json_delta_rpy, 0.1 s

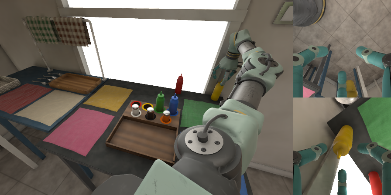R 69 -877 158, 1 -16 -99, 71 69 -11, 63, tips 0 -39 147, 34 20 146, -34 20 146. L 419 300 199, 0 0 -100, 0 100 0, 58, tips 0 37 146, 32 -19 147, -32 -19 147. Base. Head -55 38. Camera 73 -73 529, 45 -65 -62, -82 -57 0

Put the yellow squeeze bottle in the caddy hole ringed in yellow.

{"right": {"position": {"x": -0.3, "y": -0.6, "z": -1.6}, "rotation": {"roll": 0.2, "pitch": 0.2, "yaw": 0.3}, "grip": 0.41, "thumb": {"thumb_x": 0.0, "thumb_y": 1.2, "thumb_z": -0.5}, "middle": {"middle_x": 0.6, "middle_y": -1.2, "middle_z": -0.5}}, "left": {"grip": 0.40}}
